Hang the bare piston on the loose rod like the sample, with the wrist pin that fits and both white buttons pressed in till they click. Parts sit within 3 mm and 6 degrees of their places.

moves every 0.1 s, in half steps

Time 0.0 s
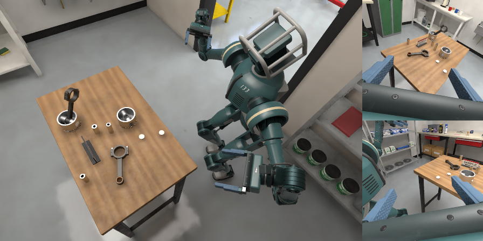C557 R533677489488524404402482508110e557737550 L544662316410536526527498596110e622711310

hold
R500496500 L500496500
R500488500e500488500 L500488500e500488500
R500476500e501476498 L500476500e500476500
R500466500e501466498 L500466500e500466500
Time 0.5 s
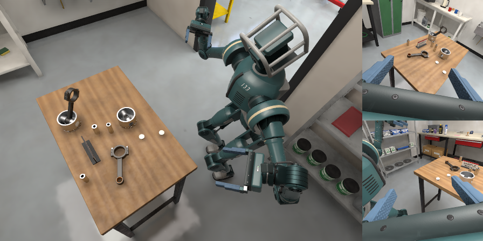C557 R533673489488524404402482508110e557734550 L544658316410536526527498596110e622708310

R500456500e499456502 L500456500e500456500
R500446500e496448505 L500446500e500446497
R500450500e496450505 L500448500e501448498
R500458500e499458502 L500458500e501458498
R500462500e500462500 L500464500e500464500
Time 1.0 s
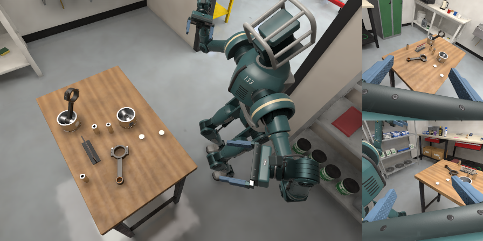C557 R532660489488524404402482508110e556721551 L544645316410536526527498596110e623695309

R500462500e500462500 L500462500e500464500
R500462500e501462498 L500462500e500462500
R500462500e501462498 L500462500e500462500
R500460500e500460500 L500460500e500462500
R500460500e500460500 L500460500e500460500
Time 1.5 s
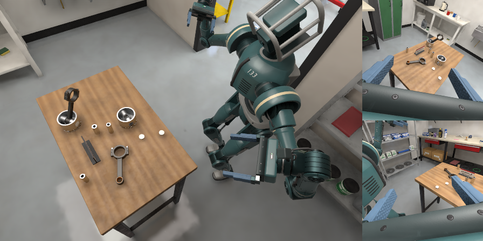C557 R532649489488524404402482508110e556710551 L544634316410536526527498596110e623684309

R500460500e501460498 L500460500e500460500
R500460500e501460498 L500460500e500460500
R500458500e500458500 L500458500e500460500
R500460500e500460500 L500460500e500460500
R500462500e500462500 L500462500e500462500
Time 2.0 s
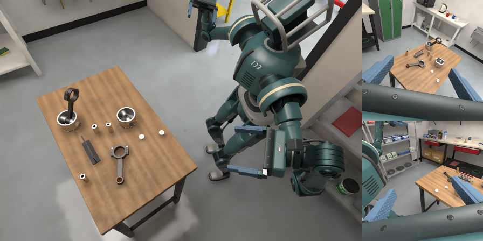C557 R532638489488524404402482508110e556699551 L544623316410536526527498596110e623673309

R500466500e503466497 L500466500e499466502
R500476500e506476492 L500476500e497476503
R500488500 L500490500
L500498500
hold
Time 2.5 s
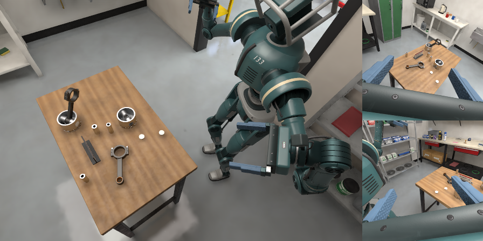C557 R532634489488524404402482508110e557694550 L544619316410536526527498596110e622668310

hold
hold
B501499501
R500500500 B507496508
B517491518
B528485530
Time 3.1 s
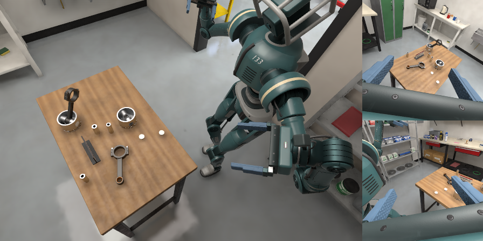C557 R529633488490524403402481506110e550693550 L544618315409535524525498597110e622668311

B537479540
B546475548
B551473554
B555472558
B556472559
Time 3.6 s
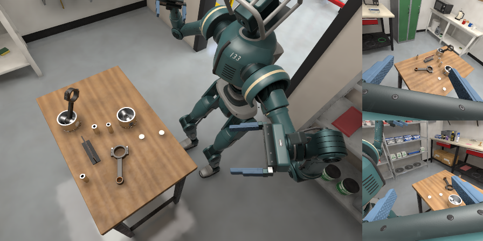C557 R493634479508524403403482487110e504693543 L541619312407536506506498600110e619668322

B556472559
B552473556
B548475552
B540479543
B532483534
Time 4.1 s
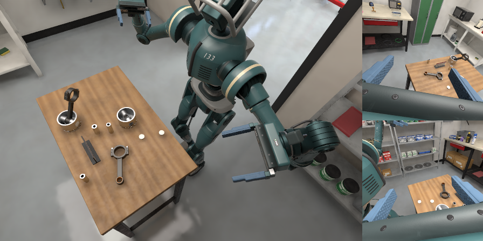C557 R458634460528524407407482467110e456693526 L539619307408536487486498599110e613668333

B522488524
B512493513
hold
hold
hold
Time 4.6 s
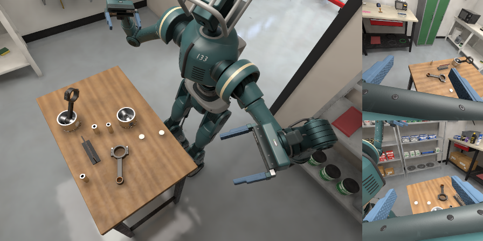C557 R451633455532524408409481463110e445693520 L539619306408536483481498598110e612668335

hold
hold
hold
hold
R498516480510506485497 L487526502501498498500
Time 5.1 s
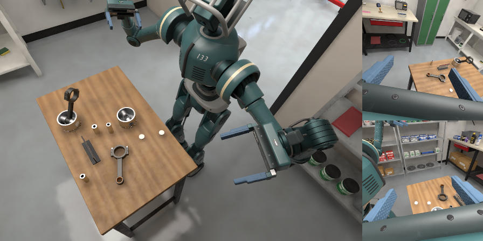C557 R451634455532524408408483464110e445693520 L538619306408536483481498598110e612668335

R497532458522512468493 L471554504502498494494
R497544442529516457500 L459576505504496493500
R496552434534520448496 L452590507505496491494
R494554430535524446500 L451594508505496491500
R496556428535528446496 L451594508503496490497
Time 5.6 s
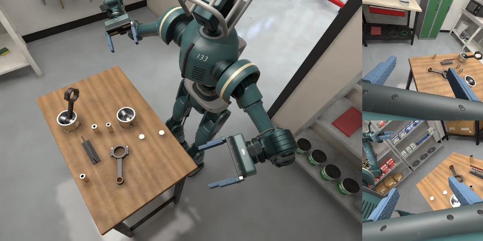C557 R449647437530538412408535483095e446689527 L526642307412544481477496597098e610679339

R496556428537530447500 L451594508503496490500
R496554428536532449496e471458497 L451594508505494491496
R493556428533534449500e468470473 L451594508506494490500
R493556428533536449496e467486456 L449594507505494488496
R494558430534538450500e468500442 L449592507503494490500
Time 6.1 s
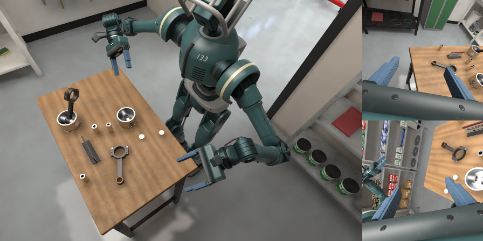C557 R448663417526552419437573527087e438680523 L512668310418553478471495596090e611686343

R496560428533540452495 L448592508505494491496
R496562428532542453500 L443590509503494490500
R494562427532542453496 L441586508505494488495
R493564428530544455500 L438582508505492488500
R494564427531546458496 L435578508505490488495
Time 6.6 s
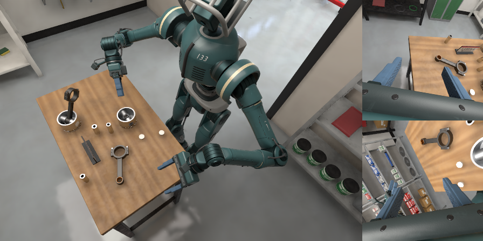C557 R446680398522564427491576564074e433684504 L495692312426562476465494593077e606685340

R496568428531548458500 L430574508505490485500
R494568430529550459496 L424568509505490485494
R494570430528552461500 L417560511505488485500
R496570428527554462496 L412550511506488484493
R494572430528554464500 L406538512504488483500
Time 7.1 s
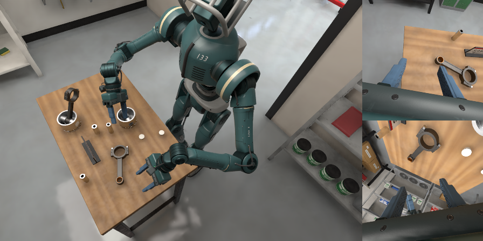C557 R445700378516576437550549571066e435690482 L473709315438573472455495589063e580696337

R494574430527556465496 L405532513504486483492
R493574428524556468500 L412526514503486484500
R496574428524558468495 L422522512502488486500
R496574428523560470500 L442520506502490488500
R496574431522558474500 L465518504501494493500
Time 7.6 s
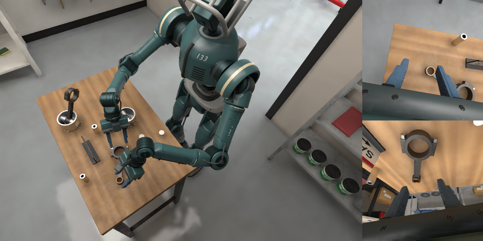C557 R443721358511585449591512539057e444694461 L452716319451582468445500584055e551698340

R497574439518550479500 L483510501
R498570453513540485500 L494502500
R498558475506524492500
R499544489501508498497
R500524497500502500497
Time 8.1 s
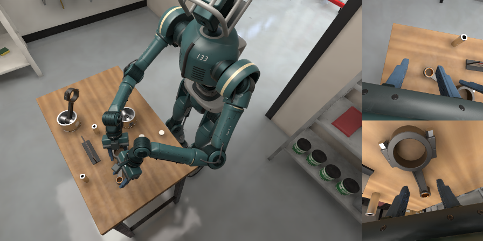C557 R443736350508588454599500516054e452695449 L451717319452582468445500584055e548698341

R498508499500500500500
hold
hold
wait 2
R495516496
R494532492500502500493
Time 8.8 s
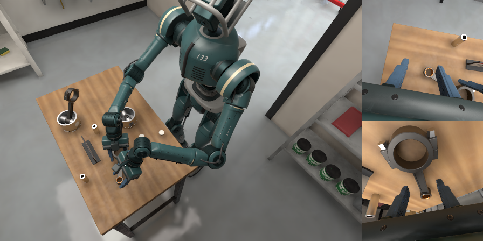C557 R442738349508588454599500516054e453695448 L451717319452582468445500584055e548698341

R497534492
R500532494499500502487
R498530499
R500526500
R501514498
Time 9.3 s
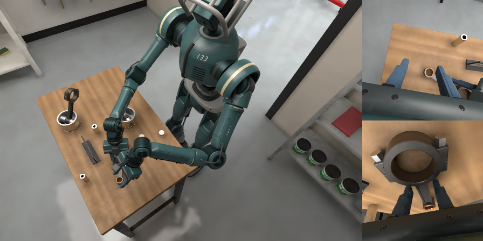C557 R441747348507588453599501516041e456696447 L451717319452582468445500584055e548698341

hold
R500500500
R499500502500500500460
hold
R500500500
